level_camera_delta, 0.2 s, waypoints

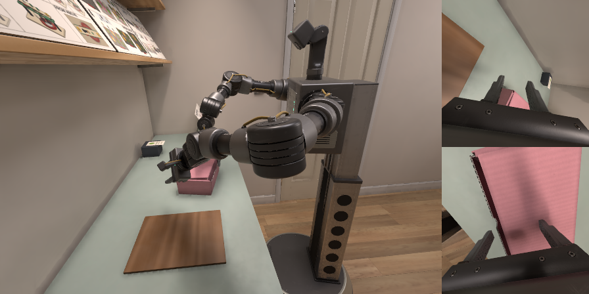R -83 458 927, -2 100 0, -99 -1 14, 95. L -218 374 680, -64 61 47, -18 -71 68, 46. Base. Camera 552, -2 37 93, 100 5 0

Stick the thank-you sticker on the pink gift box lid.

R505510500500500498501 L485502498510483502496
